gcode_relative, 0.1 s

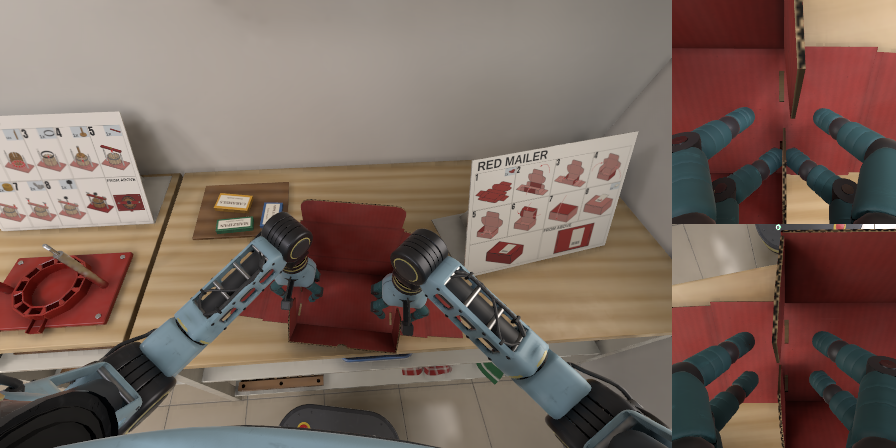R 367 -99 65, 0 0 -100, 0 100 0, 44, tips 19 -30 131, 19 30 131, -19 30 131, -19 -30 131. L 398 120 43, 0 0 -100, 1 100 0, 45, tips 18 30 131, 19 -31 131, -19 -6 129, -19 7 129. Base. Head 6 54. Camera 125 7 689, 58 6 -81, 10 -99 0

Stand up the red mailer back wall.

T2 G91 G1 X0.0 Y0.0 Z0.0 A0.0 B0.0 C0.0 S44.2
